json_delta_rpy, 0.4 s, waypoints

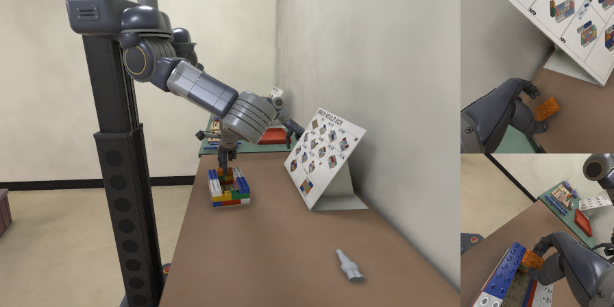R 242 63 68, 0 2 -100, -16 99 2, 26, tips 15 25 124, 24 66 125, 7 67 125, -10 43 56, -22 42 51. L 594 386 49, 0 0 -100, -89 45 0, 58, tips 15 -11 124, 24 -84 126, 7 -84 125, -10 -40 66, -22 -39 59. Base. Camera 293 -917 465, -2 95 -32, 100 1 -3

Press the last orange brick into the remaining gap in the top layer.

{"right": {"position": {"x": 0.0, "y": -0.2, "z": -3.4}, "grip": 0.12, "thumb": {"thumb_x": 2.1, "thumb_y": 24.1, "thumb_z": -7.6}, "index": {"index_x": -1.7, "index_y": -12.0, "index_z": -3.5}, "middle": {"middle_x": -0.8, "middle_y": -11.0, "middle_z": -4.0}, "ring": {"ring_x": 0.4, "ring_y": -1.0, "ring_z": 0.6}, "little": {"little_x": 0.6, "little_y": -0.7, "little_z": 0.5}}, "left": {"position": {"x": 0.4, "y": -0.7, "z": -2.9}, "grip": 0.58, "thumb": {"thumb_x": 0.0, "thumb_y": -4.4, "thumb_z": 0.0}, "index": {"index_x": 0.0, "index_y": 3.9, "index_z": 0.0}, "middle": {"middle_x": 0.0, "middle_y": 3.9, "middle_z": 0.0}, "ring": {"ring_x": 0.0, "ring_y": 0.0, "ring_z": 0.2}, "little": {"little_x": 0.5, "little_y": 0.1, "little_z": 0.2}}}
